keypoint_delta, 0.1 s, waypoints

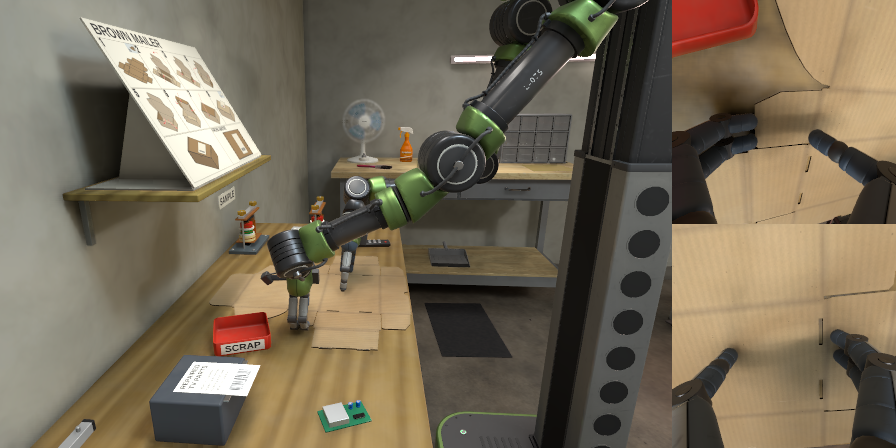R 20 480 1107, -12 99 2, 10 -1 100, 104, tips 0 -61 145, 12 58 147, -12 62 145. L -80 488 896, 2 97 24, 9 -24 97, 50, tips 0 33 129, 12 -34 131, -12 -34 131. Base. Camera 498, 0 28 96, 100 1 0

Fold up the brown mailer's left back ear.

R503515501501500506499498497t500502501i500499500m500496502 L500501501499501497500499505t500500500i500504499m500504499 B500499500
